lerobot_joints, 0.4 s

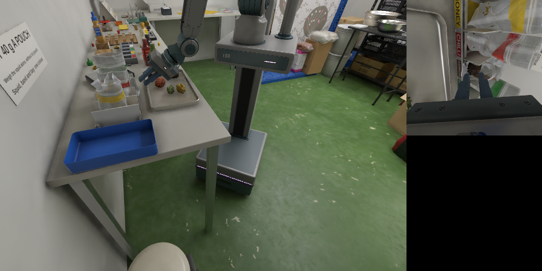R joints 5 49 -22 130 28 -43 90, 479 -309 911, 42 -70 -58, 53 -33 78, 17. Torso joints 603. Base. Camera 1029 191 1236, -69 -30 -66, -40 92 0
{"j1.pos": 5.1, "j2.pos": 49.4, "j3.pos": -22.0, "j4.pos": 130.3, "j5.pos": 28.4, "j6.pos": -43.1, "j7.pos": 89.6, "grip.pos": 15, "t1.pos": 602.8, "forward.pos": 0.0, "left.pos": 0.0, "turn_left.pos": 0.0}

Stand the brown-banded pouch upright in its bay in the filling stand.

{"j1.pos": 3.8, "j2.pos": 50.3, "j3.pos": -23.0, "j4.pos": 131.7, "j5.pos": 29.7, "j6.pos": -47.4, "j7.pos": 98.0, "grip.pos": 15, "t1.pos": 602.2, "forward.pos": 0.2, "left.pos": 0.0, "turn_left.pos": 0.0}
